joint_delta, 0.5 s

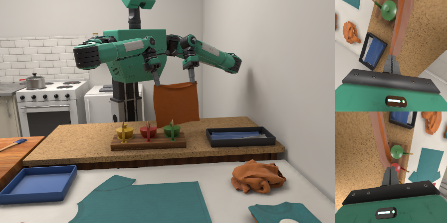R joints 87 32 -83 141 -107 99 31, 393 -79 276, 34 5 -94, 91 -25 32, 2. L joints 67 37 -61 136 69 -105 162, 441 108 276, 30 -13 -95, -91 25 -32, 2. Torso joints 752. Base. Camera 1610 -885 503, -79 56 -25, 58 81 -3

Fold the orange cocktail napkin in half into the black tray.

R501474499479495505513498 L497527510493504515459498 B500500500
